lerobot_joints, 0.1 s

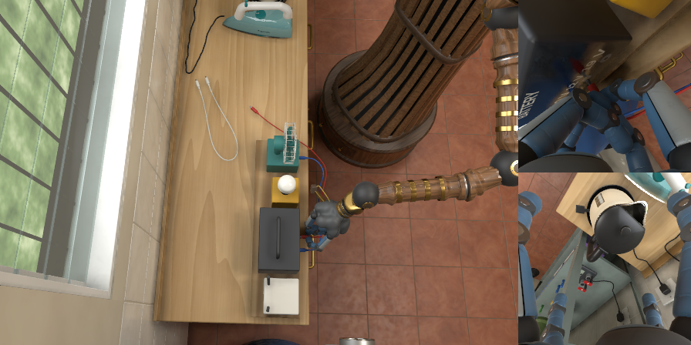R joints -18 104 73 139 -110 -93 -81, 333 -509 346, 5 0 -100, 75 -66 4, 195, tips 0 -110 179, 109 0 179, 0 109 179, -109 0 179. L joints 65 71 -99 92 51 -48 92, 842 411 38, 61 -8 -79, -50 -81 -31, 5, tips 0 2 162, -26 0 111, 0 -23 164, 16 0 142. Torso joints 330. Base. Camera 1139 536 1560, -18 -25 -95, -83 56 1
{"right_j1.pos": -18.4, "right_j2.pos": 104.0, "right_j3.pos": 72.5, "right_j4.pos": 138.6, "right_j5.pos": -109.6, "right_j6.pos": -92.6, "right_j7.pos": -81.1, "right_grip.pos": 100, "right_thumb_x.pos": 0.0, "right_thumb_y.pos": -109.6, "right_thumb_z.pos": 178.9, "right_index_x.pos": 109.4, "right_index_y.pos": 0.0, "right_index_z.pos": 179.0, "right_middle_x.pos": 0.0, "right_middle_y.pos": 109.4, "right_middle_z.pos": 179.0, "right_ring_x.pos": -109.4, "right_ring_y.pos": 0.0, "right_ring_z.pos": 179.0, "left_j1.pos": 64.8, "left_j2.pos": 71.0, "left_j3.pos": -99.3, "left_j4.pos": 92.4, "left_j5.pos": 51.2, "left_j6.pos": -48.2, "left_j7.pos": 91.6, "left_grip.pos": 3, "left_thumb_x.pos": 0.0, "left_thumb_y.pos": 2.2, "left_thumb_z.pos": 162.1, "left_index_x.pos": -26.2, "left_index_y.pos": 0.0, "left_index_z.pos": 110.8, "left_middle_x.pos": 0.3, "left_middle_y.pos": -22.7, "left_middle_z.pos": 164.1, "left_ring_x.pos": 16.3, "left_ring_y.pos": 0.1, "left_ring_z.pos": 142.4, "t1.pos": 330.2, "forward.pos": 0.0, "left.pos": 0.0, "turn_left.pos": 0.0}

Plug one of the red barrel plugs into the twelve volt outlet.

{"right_j1.pos": -18.4, "right_j2.pos": 104.0, "right_j3.pos": 72.5, "right_j4.pos": 138.6, "right_j5.pos": -109.6, "right_j6.pos": -92.6, "right_j7.pos": -81.0, "right_grip.pos": 100, "right_thumb_x.pos": 0.0, "right_thumb_y.pos": -109.6, "right_thumb_z.pos": 178.9, "right_index_x.pos": 109.4, "right_index_y.pos": 0.0, "right_index_z.pos": 179.0, "right_middle_x.pos": 0.0, "right_middle_y.pos": 109.4, "right_middle_z.pos": 179.0, "right_ring_x.pos": -109.4, "right_ring_y.pos": 0.0, "right_ring_z.pos": 179.0, "left_j1.pos": 64.4, "left_j2.pos": 71.0, "left_j3.pos": -99.1, "left_j4.pos": 92.1, "left_j5.pos": 51.2, "left_j6.pos": -48.2, "left_j7.pos": 91.6, "left_grip.pos": 0, "left_thumb_x.pos": 0.0, "left_thumb_y.pos": -10.7, "left_thumb_z.pos": 149.2, "left_index_x.pos": -26.1, "left_index_y.pos": 0.0, "left_index_z.pos": 114.3, "left_middle_x.pos": 0.3, "left_middle_y.pos": -5.4, "left_middle_z.pos": 151.6, "left_ring_x.pos": 22.8, "left_ring_y.pos": 0.0, "left_ring_z.pos": 133.8, "t1.pos": 330.2, "forward.pos": 0.1, "left.pos": 0.0, "turn_left.pos": 0.0}
